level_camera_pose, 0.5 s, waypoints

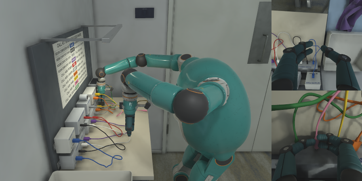R -249 651 1344, -3 100 0, 6 0 -100, 3, tips 0 -11 130, 12 8 131, -12 9 131. L -32 485 746, -4 100 0, -1 0 -100, 21, tips 0 20 145, 12 -18 146, -12 -18 147. Base. Camera 682, 0 38 93, 100 1 0
R438663586497600500506500400003t500500500i500500500m500500500 L492621437496600500499500400021t500500500i500500500m500500500 B500500500

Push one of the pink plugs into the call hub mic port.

R435663586495600500505500400000t500521483i500483488m500481487
